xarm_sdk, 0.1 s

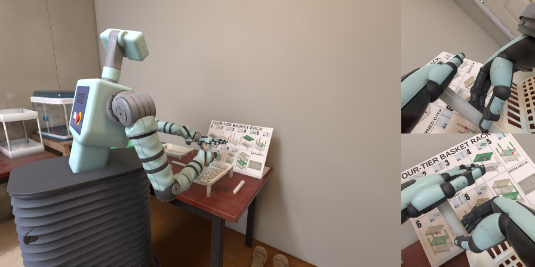R 605 -64 723, 38 87 -31, 92 -40 0, 12, tips 12 25 105, 20 50 105, 5 49 105. L 619 -81 739, 34 -34 -87, -62 61 -49, 24, tips 47 -87 62, 22 -118 84, 3 -129 86. Base. Camera -145 -852 1109, 63 74 -24, 76 -65 2
right.set_servo_cartesian([604.6, -64.4, 722.7, -180.0, -71.9, 66.6])
right.set_gripper_position(130)
right.move_thumb(11.9, 24.6, 104.7)
right.move_index(19.9, 49.8, 104.9)
right.move_middle(4.7, 49.3, 105.2)
left.set_servo_cartesian([619.4, -81.1, 739.4, -151.0, -0.2, -134.7])
left.set_gripper_position(248)
left.move_thumb(46.6, -87.4, 62.4)
left.move_index(21.9, -118.4, 84.2)
left.move_middle(3.4, -128.6, 85.5)
base.move(0.0, 0.0, 0.0)

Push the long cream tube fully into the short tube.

right.set_servo_cartesian([605.9, -64.4, 722.9, -179.8, -72.0, 66.5])
right.set_gripper_position(0)
right.move_thumb(13.5, 40.6, 99.7)
right.move_index(19.0, 44.3, 102.8)
right.move_middle(4.6, 43.7, 102.9)
left.set_servo_cartesian([619.5, -79.2, 727.7, -150.5, -0.1, -134.6])
left.move_thumb(47.7, -87.3, 62.7)
left.move_index(22.1, -120.4, 81.0)
left.move_middle(3.4, -128.5, 85.6)
base.move(0.0, 0.1, 0.0)
